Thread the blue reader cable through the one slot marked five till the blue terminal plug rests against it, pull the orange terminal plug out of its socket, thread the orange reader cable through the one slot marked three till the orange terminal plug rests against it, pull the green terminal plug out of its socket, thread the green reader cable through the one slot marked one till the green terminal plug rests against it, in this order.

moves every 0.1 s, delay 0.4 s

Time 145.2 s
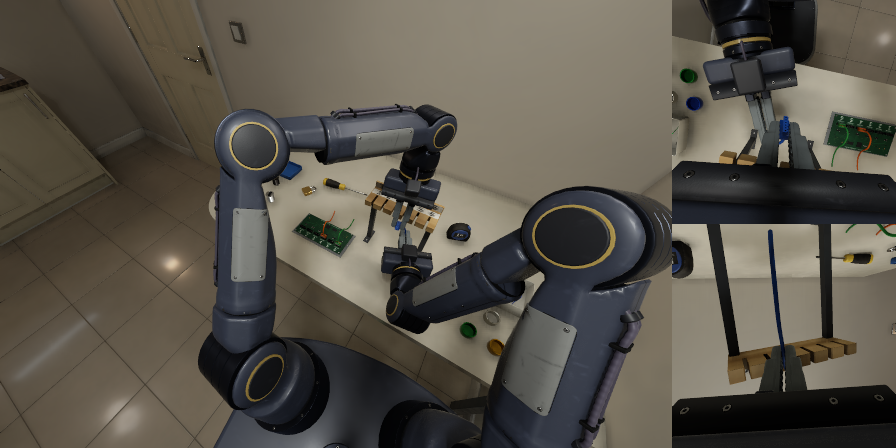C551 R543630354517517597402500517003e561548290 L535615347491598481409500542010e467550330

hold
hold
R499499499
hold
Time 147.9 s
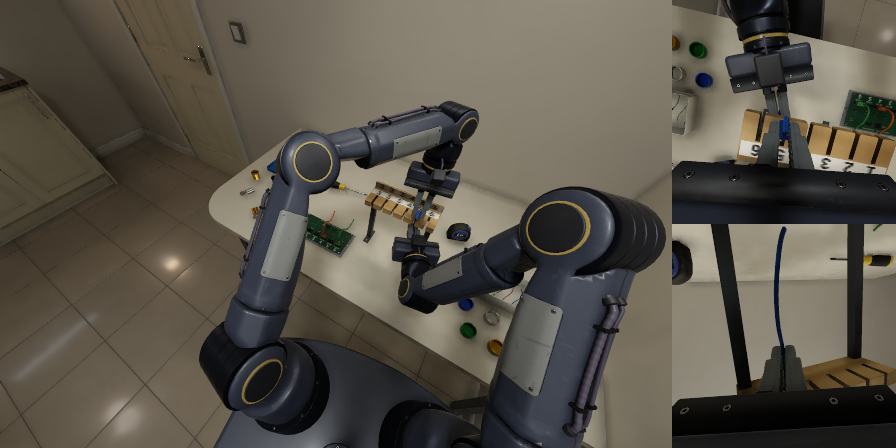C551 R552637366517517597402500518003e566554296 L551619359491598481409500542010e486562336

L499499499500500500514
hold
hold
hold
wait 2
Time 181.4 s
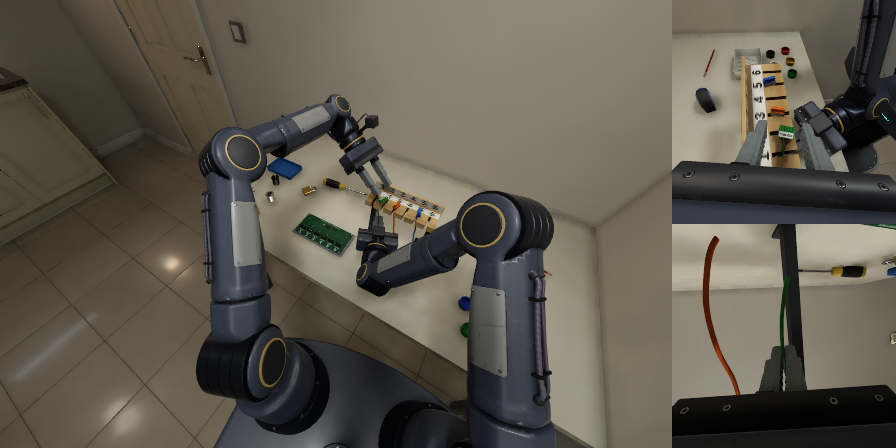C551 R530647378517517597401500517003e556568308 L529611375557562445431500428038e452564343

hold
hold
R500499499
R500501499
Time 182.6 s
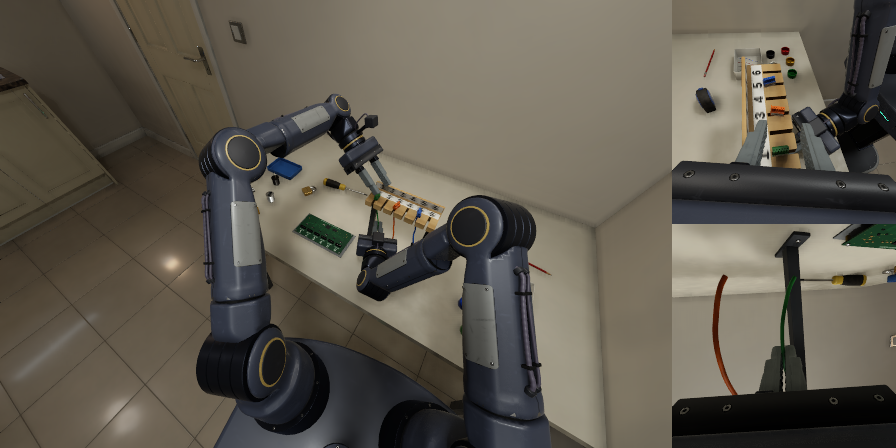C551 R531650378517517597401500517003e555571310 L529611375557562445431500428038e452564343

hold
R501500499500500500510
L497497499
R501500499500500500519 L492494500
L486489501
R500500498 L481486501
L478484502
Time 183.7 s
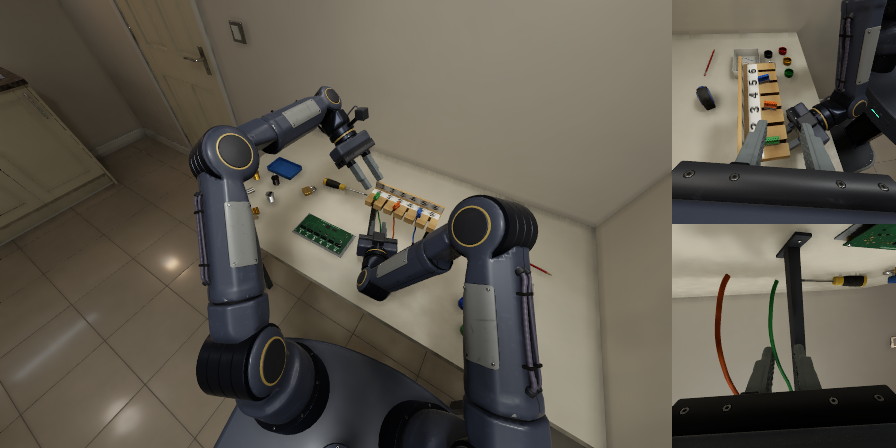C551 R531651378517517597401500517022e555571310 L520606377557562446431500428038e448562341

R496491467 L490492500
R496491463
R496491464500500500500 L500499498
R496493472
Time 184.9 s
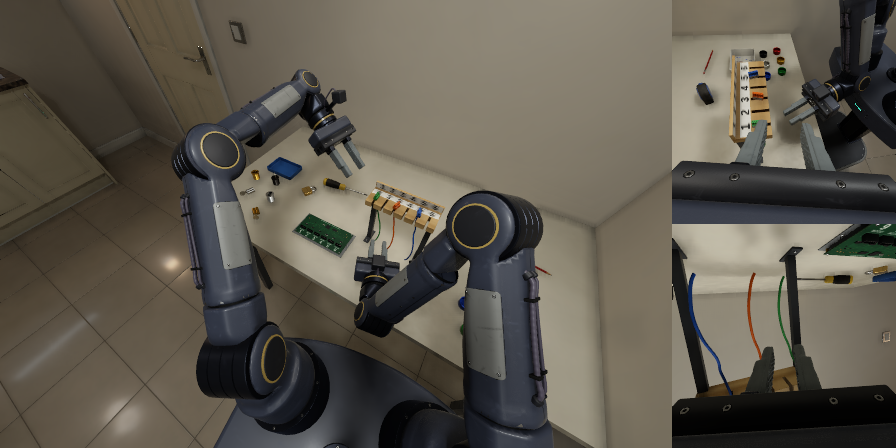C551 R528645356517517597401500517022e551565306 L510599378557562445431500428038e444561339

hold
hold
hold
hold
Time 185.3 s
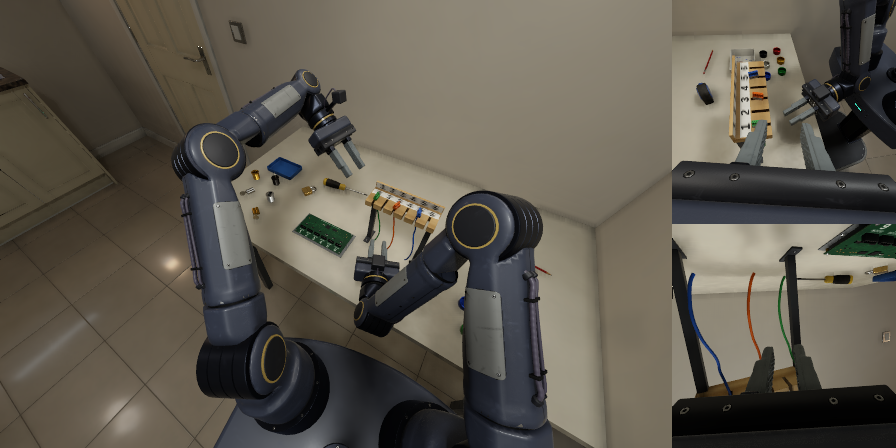C551 R528645356517517597401500517022e551565306 L510599378557562445431500428038e444561339

hold
hold
hold
hold
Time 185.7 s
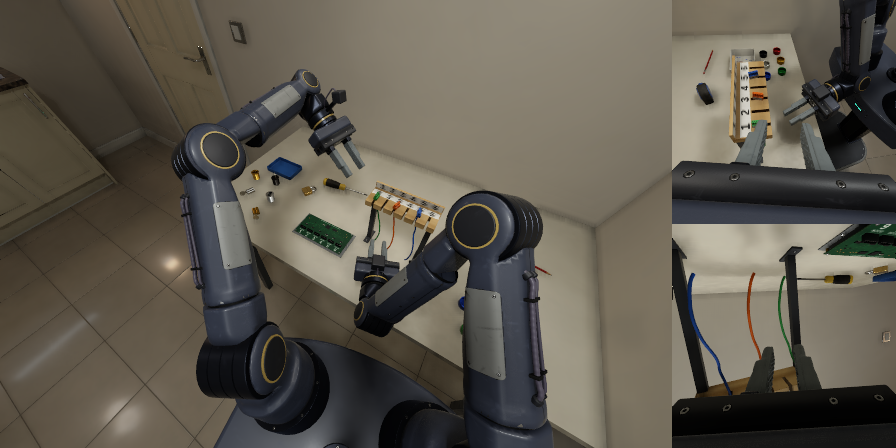C551 R528645356517517597401500517022e551565306 L510599378557562445431500428038e444561339

done
